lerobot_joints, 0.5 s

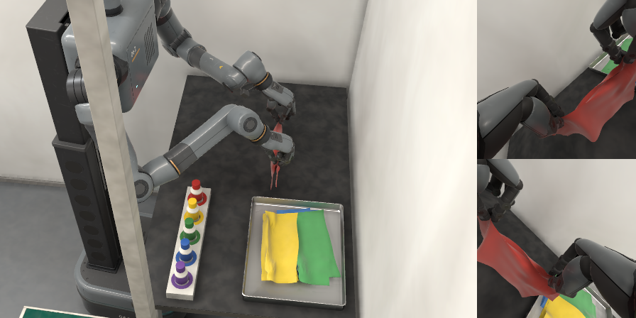R joints 16 18 -42 108 2 -72 35, 542 -22 178, 6 2 -100, 95 30 7, 0, tips 17 33 123, 24 48 124, 6 48 124, -14 43 56. L joints 3 29 -33 121 -1 -74 44, 515 156 179, 7 -1 -100, -100 0 -7, 0, tips 16 -35 122, 24 -49 124, 6 -51 121, -14 -43 56. Torso joints 794. Base. Camera 650 -1233 1492, -13 66 -74, 98 22 2
{"right_j1.pos": 16.1, "right_j2.pos": 17.7, "right_j3.pos": -41.8, "right_j4.pos": 108.2, "right_j5.pos": 1.9, "right_j6.pos": -72.2, "right_j7.pos": 34.7, "right_grip.pos": 0, "right_thumb_x.pos": 17.3, "right_thumb_y.pos": 33.1, "right_thumb_z.pos": 122.9, "right_index_x.pos": 23.5, "right_index_y.pos": 47.7, "right_index_z.pos": 124.0, "right_middle_x.pos": 5.6, "right_middle_y.pos": 47.5, "right_middle_z.pos": 123.6, "right_ring_x.pos": -13.5, "right_ring_y.pos": 42.6, "right_ring_z.pos": 56.3, "left_j1.pos": 2.9, "left_j2.pos": 29.5, "left_j3.pos": -32.6, "left_j4.pos": 120.6, "left_j5.pos": -0.7, "left_j6.pos": -73.7, "left_j7.pos": 43.7, "left_grip.pos": 0, "left_thumb_x.pos": 15.8, "left_thumb_y.pos": -35.3, "left_thumb_z.pos": 122.4, "left_index_x.pos": 23.6, "left_index_y.pos": -49.1, "left_index_z.pos": 124.5, "left_middle_x.pos": 5.6, "left_middle_y.pos": -51.3, "left_middle_z.pos": 121.3, "left_ring_x.pos": -13.6, "left_ring_y.pos": -42.8, "left_ring_z.pos": 56.1, "t1.pos": 793.5, "forward.pos": 0.0, "left.pos": 0.0, "turn_left.pos": 0.0}

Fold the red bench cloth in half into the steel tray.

{"right_j1.pos": 15.8, "right_j2.pos": 18.4, "right_j3.pos": -41.1, "right_j4.pos": 108.6, "right_j5.pos": 2.1, "right_j6.pos": -71.4, "right_j7.pos": 34.2, "right_grip.pos": 0, "right_thumb_x.pos": 20.3, "right_thumb_y.pos": 59.1, "right_thumb_z.pos": 112.8, "right_index_x.pos": 22.5, "right_index_y.pos": 33.8, "right_index_z.pos": 118.1, "right_middle_x.pos": 5.6, "right_middle_y.pos": 36.9, "right_middle_z.pos": 117.3, "right_ring_x.pos": -13.4, "right_ring_y.pos": 42.0, "right_ring_z.pos": 56.8, "left_j1.pos": 3.9, "left_j2.pos": 28.7, "left_j3.pos": -33.1, "left_j4.pos": 119.8, "left_j5.pos": -1.0, "left_j6.pos": -74.2, "left_j7.pos": 43.9, "left_grip.pos": 0, "left_thumb_x.pos": 19.9, "left_thumb_y.pos": -59.9, "left_thumb_z.pos": 112.3, "left_index_x.pos": 22.6, "left_index_y.pos": -33.8, "left_index_z.pos": 117.9, "left_middle_x.pos": 5.6, "left_middle_y.pos": -47.4, "left_middle_z.pos": 119.5, "left_ring_x.pos": -13.4, "left_ring_y.pos": -42.4, "left_ring_z.pos": 56.2, "t1.pos": 793.5, "forward.pos": 0.0, "left.pos": 0.0, "turn_left.pos": 0.0}
